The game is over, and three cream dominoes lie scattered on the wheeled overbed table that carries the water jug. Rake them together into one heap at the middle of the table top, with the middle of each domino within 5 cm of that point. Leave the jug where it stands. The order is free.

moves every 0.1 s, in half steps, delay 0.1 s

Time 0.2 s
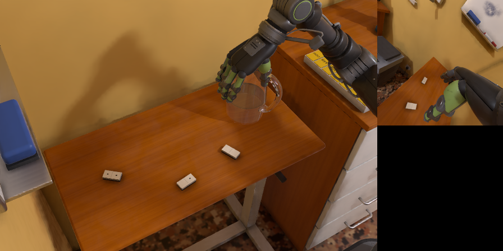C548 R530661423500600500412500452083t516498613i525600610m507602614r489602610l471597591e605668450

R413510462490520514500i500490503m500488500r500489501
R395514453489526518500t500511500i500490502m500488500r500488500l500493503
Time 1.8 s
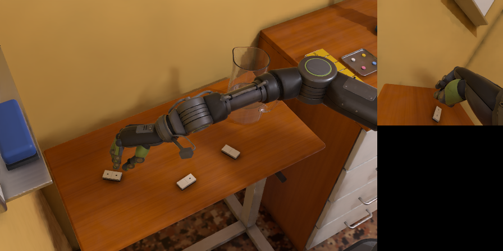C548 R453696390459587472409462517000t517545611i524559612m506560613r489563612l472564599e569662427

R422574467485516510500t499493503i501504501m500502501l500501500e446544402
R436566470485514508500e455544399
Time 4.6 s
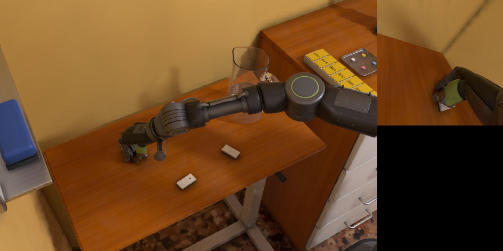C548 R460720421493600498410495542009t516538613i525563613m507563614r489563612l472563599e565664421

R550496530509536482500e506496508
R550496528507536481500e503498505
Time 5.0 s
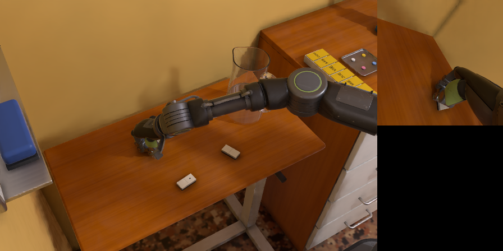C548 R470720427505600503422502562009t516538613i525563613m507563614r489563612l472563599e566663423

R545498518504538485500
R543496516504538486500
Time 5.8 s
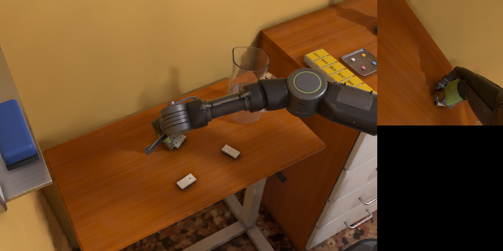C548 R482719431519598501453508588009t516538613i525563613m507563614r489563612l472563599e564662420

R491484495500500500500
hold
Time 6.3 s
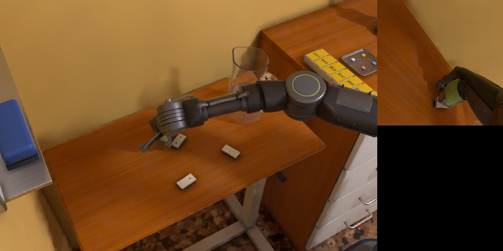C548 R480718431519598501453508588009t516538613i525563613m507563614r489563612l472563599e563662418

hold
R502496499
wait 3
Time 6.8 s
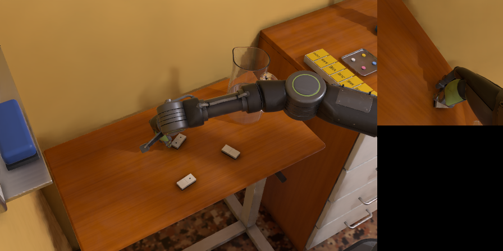C548 R480717431519598501453508588009t516538613i525563613m507563614r489563612l472563599e563662418

hold
R502488499e501494502
R502472499e501478502
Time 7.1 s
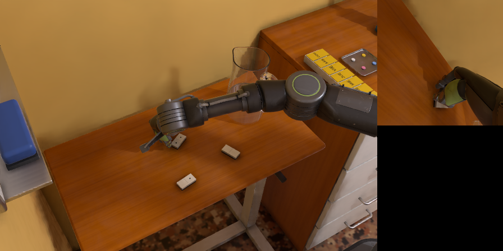C548 R480717431519598501453508588009t516538613i525563613m507563614r489563612l472563599e563662418

R502452499e499458502
R502440499e500446500
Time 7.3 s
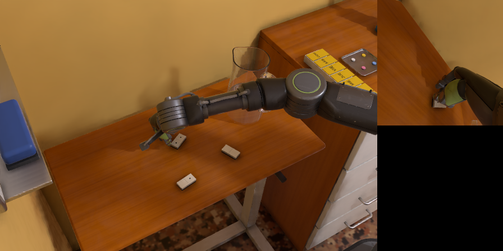C548 R480714431519598501453509588009t516538613i525563613m507563614r489563612l472563599e563660418

R502434499e500442500
R502436499e500444500
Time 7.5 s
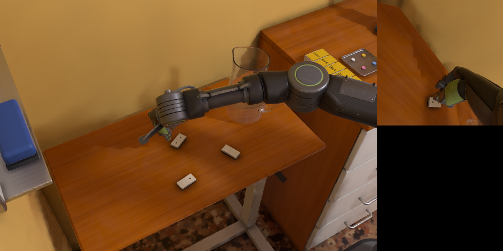C548 R481707431519598501453508588009t516538613i525563613m507563614r489563612l472563599e563652419

R502440501e500446500
R502452501e500450500
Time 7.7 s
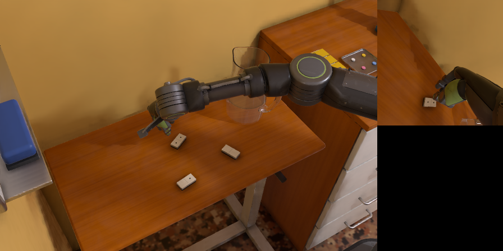C548 R481703431519598501453508588009t516538613i525563613m507563614r489563612l472563599e563650419

R502466499e500460500
hold
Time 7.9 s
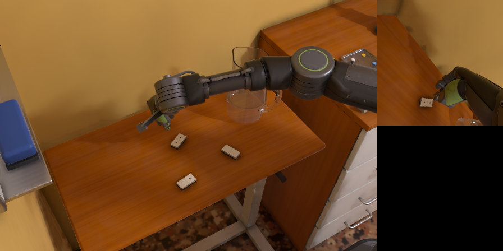C548 R481698431519598501453508588009t516538613i525563613m507563614r489563612l472563599e563645419

R502496499
hold
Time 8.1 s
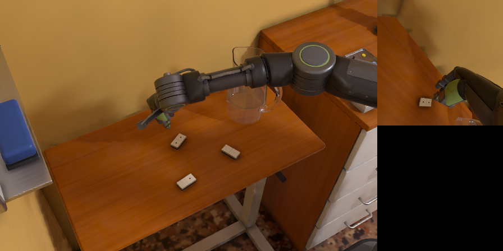C548 R481697431519598501453508588009t516538613i525563613m507563614r489563612l472563599e563642419

hold
hold
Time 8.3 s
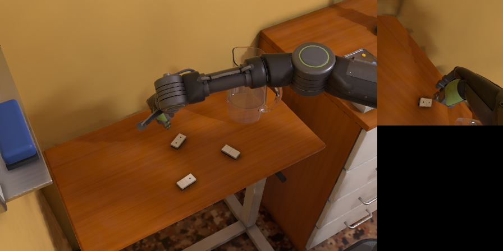C548 R481698431519598501453508588009t516538613i525563613m507563614r489563612l472563599e563642419

R530502496502506507500t500498500i500502500m500502500r500502500l500503500
R560510491505510514500t500496500i500504501m500504500r500504500l500506500
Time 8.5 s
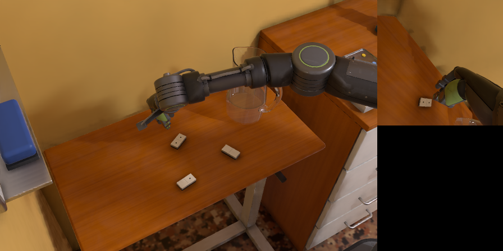C548 R481698431518598501453508588009t516537613i525563613m507563614r489564612l473563599e564642420

R590516489506516522500t500496500m500504500
R607520487507518527500
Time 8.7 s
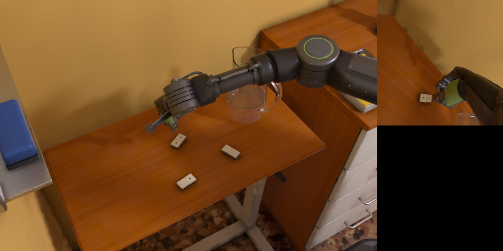C548 R489699430512599503457503590014t516535613i525564613m507566614r489566611l473567599e571642429

R618522484507522529500
R623524483507522529500
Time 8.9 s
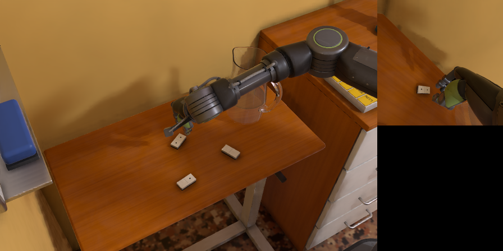C548 R497701429504600504461498592016t516534613i525565613m507567614r489567612l473568599e575642434

R623524483505522528500
R622528485505522528500
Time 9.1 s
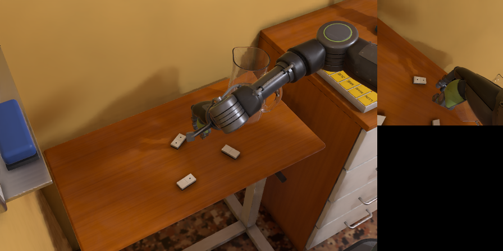C548 R511704427492599507470491595016t516534613i525565613m507567614r489567612l473568599e586644443

R620530485503522528500
R620532485502522530500
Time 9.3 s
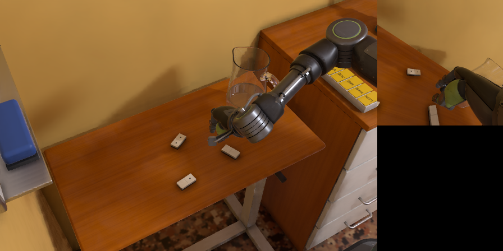C548 R521706426483598509478487597016t516534613i525565613m507567614r489567612l473568599e593645446

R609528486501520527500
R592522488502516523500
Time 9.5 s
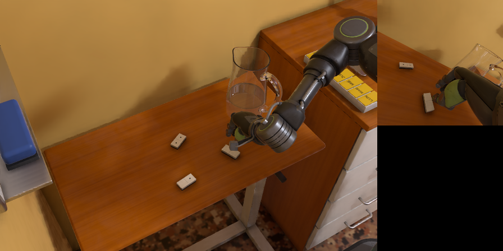C548 R532709425474596511486485598016t516533613i525565613m507567614r489567612l473568599e598646449

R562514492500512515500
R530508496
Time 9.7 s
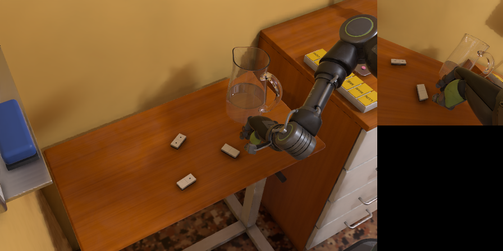C548 R539711424469594512491484598016t516533613i525565613m507567614r489567612l473568599e601645450

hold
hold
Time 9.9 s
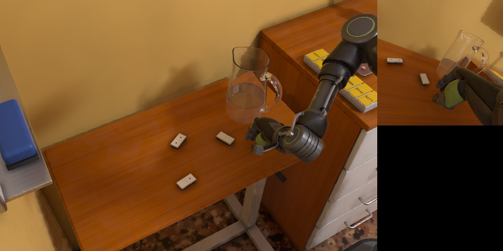C548 R540711424468594512492485598016t516533613i525565613m507567614r489567612l473568599e601645450

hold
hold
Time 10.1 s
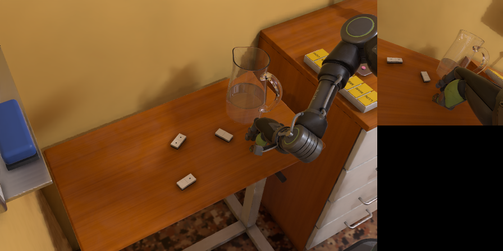C548 R540711424469594512492485598016t516533613i525565613m507567614r489567612l473568599e601646450

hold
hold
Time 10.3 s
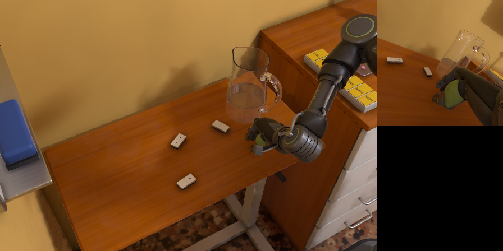C548 R540711424469594512492485598016t516533613i525565613m507567614r489567612l473568599e601646450

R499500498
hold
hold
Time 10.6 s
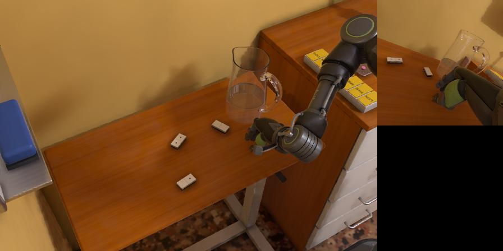C548 R539711424469594512492485598016t516533613i525565613m507567614r489567612l473568599e601646449

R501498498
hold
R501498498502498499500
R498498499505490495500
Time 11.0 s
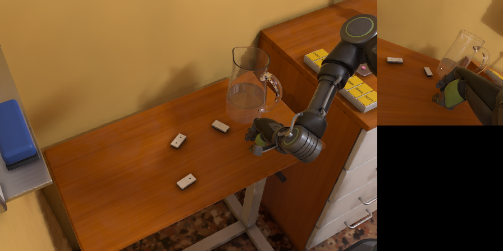C548 R539711424469594512492484598016t516533613i525565613m507567614r489567612l473568599e601646449

R498498501511480489500
R495496503514472485500
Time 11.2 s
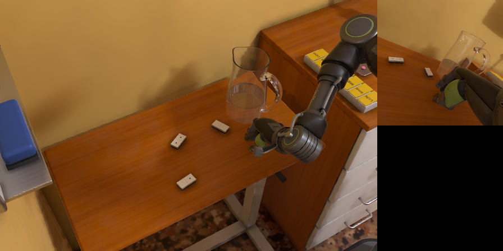C548 R539711424471595514486482597016t516533613i525565613m507567614r489567612l473568599e601645450

R495492505515468481500
R493492504515466481500
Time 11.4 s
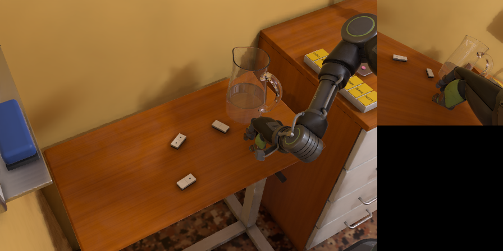C548 R539711425475596516474478594016t516533613i525565613m507567614r489567612l473568599e602645450

R490492506515466481500
R486494505515468481500
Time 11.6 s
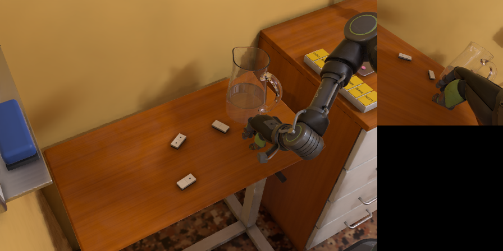C548 R538710425479596517465476591016t516533613i525565613m507567614r489567612l473568599e603644450

R482492505516468479500
R479492507518470480500
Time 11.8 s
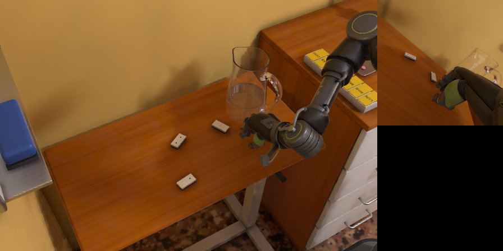C548 R536710426484596521452474584016t516533613i525565613m507567614r489567612l473568599e604644451

R473494507518470478500
R467494508520472479500
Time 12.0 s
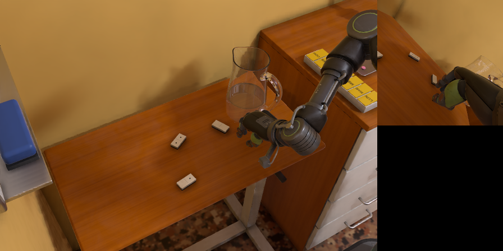C548 R534709427488596526442472577016t516533613i525565613m507567614r489567612l473568599e604643450

R460496512521472477500
R450496516525474478500
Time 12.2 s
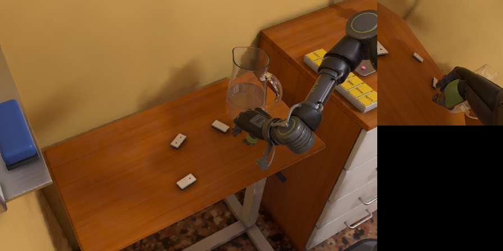C548 R531709428493595531433472569016t516533613i525565613m507567614r489567612l473568599e602643450

R443498518527478478500
R437502525530482481500
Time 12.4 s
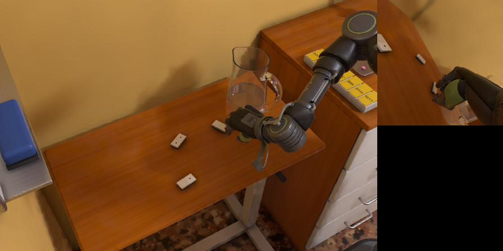C548 R526708430497592539426472561016t516533613i525565613m507567614r489567612l473568599e599643449

R436506537532484480500
R446512554532486480500
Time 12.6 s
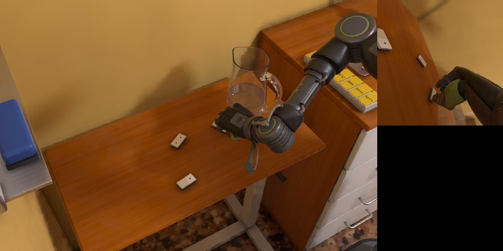C548 R519709434501588548421471554016t516533613i525565613m507567614r489567612l473568599e594644447

R462516564532486480500
R484518568526488482500
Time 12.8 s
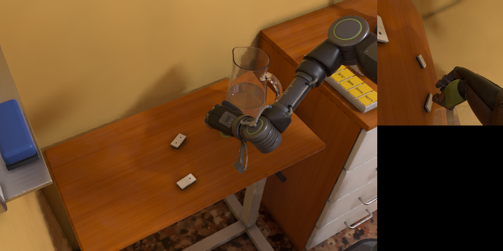C548 R516710438504583555418472549016t516533613i525565613m507567614r489567612l473568599e592644446

R498516560519490484500
R504508538
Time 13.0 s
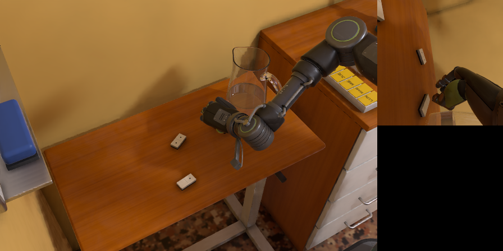C548 R514712446507578563413474543016t516533613i525565613m507567614r489567612l473568599e592644446

R504502516505498497500
hold
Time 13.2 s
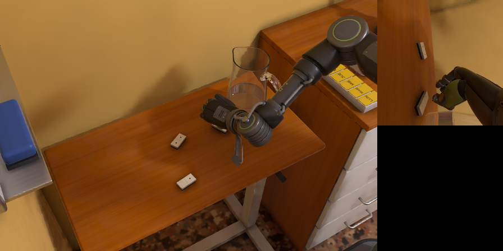C548 R515712449508576564413474541016t516533613i525565613m507567614r489567612l473568599e592644446

hold
R502502499
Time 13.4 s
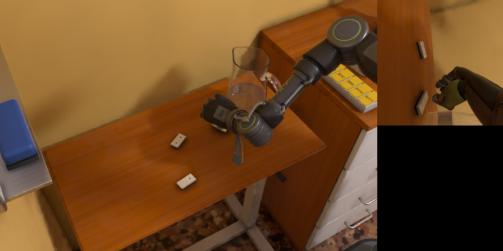C548 R515712449508576564413474541016t516533613i525565613m507567614r489567612l473568599e592644446

R504514501
R506526502
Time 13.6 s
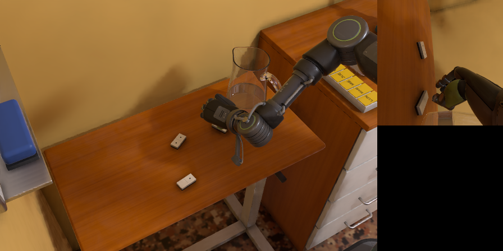C548 R515713449508576564413474541016t516533613i525565613m507567614r489567612l473568599e592644446

R504528501
R504524501500498500500
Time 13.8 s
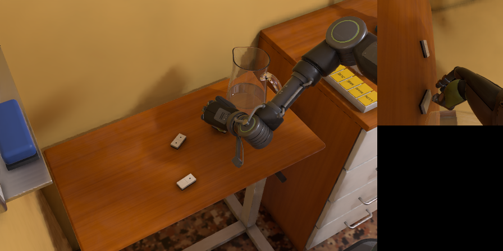C548 R515716449508576564413474541016t516533613i525565613m507567614r489567612l473568599e591645446

R501514498
hold
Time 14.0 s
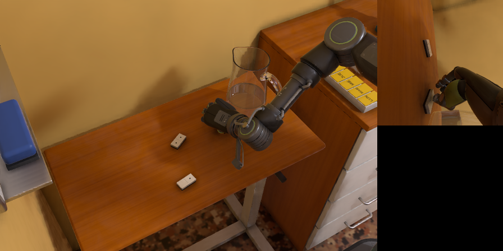C548 R516717449507576565413474541014t514536612i525565613m507567614r489567612l473568599e591645445

R493506496496498501500t503497501
R486506490491496502500t504496502
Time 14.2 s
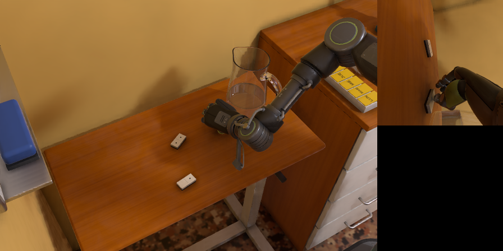C548 R515718449507576564412474541014t513535612i525565613m507567614r489567612l473568599e590645445

R474504481486492505500
R463504469481490507500t507497502
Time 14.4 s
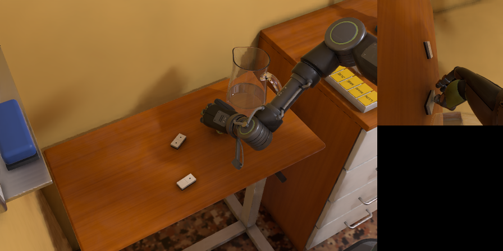C548 R514718448506578562412474540016t512534613i525565613m507567614r489567612l473568599e590645445

R455504461479488509500
R453504460477486508500t509497501
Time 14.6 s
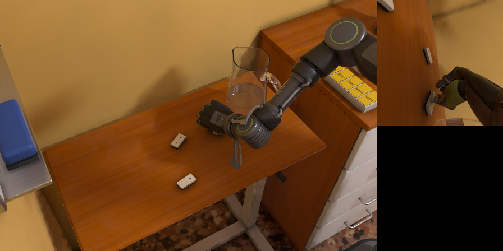C548 R511717445502582558411475539016t512534613i525565613m507567614r489567612l473568599e590645445

R453506460477486508500t510497501
R454506463477486508500t510497501
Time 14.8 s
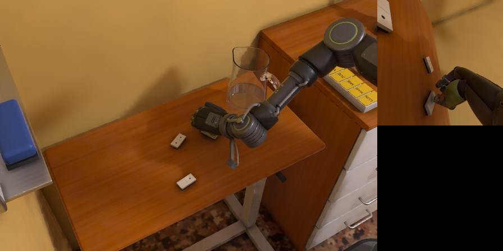C548 R506717442498585552410475537016t512534613i525565613m507567614r489567612l473568599e589645445

R453508460475488508500t510497501
R452508462475488508500t510496501
